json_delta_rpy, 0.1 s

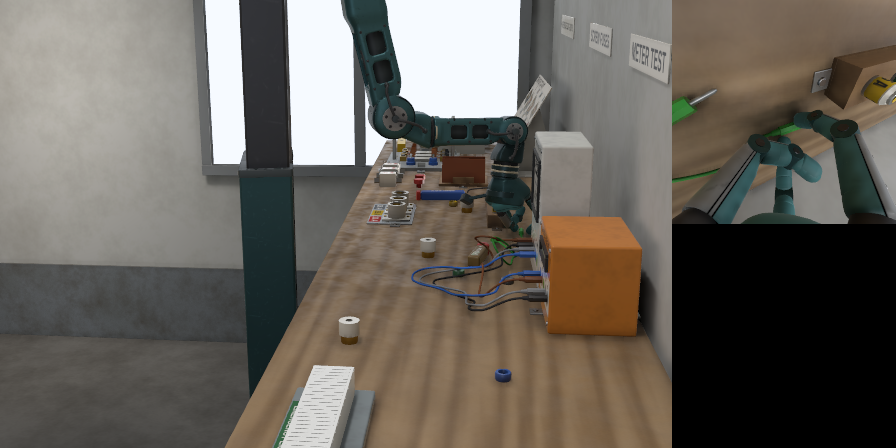R 445 62 861, 36 35 -87, 62 61 50, 33, tips 0 29 105, 19 11 152, -19 11 152. Base. Camera -57 -1872 1398, 4 97 -25, 100 -5 -2

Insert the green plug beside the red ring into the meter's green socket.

{"arm": {"position": {"x": -1.7, "y": -1.1, "z": 5.0}}}
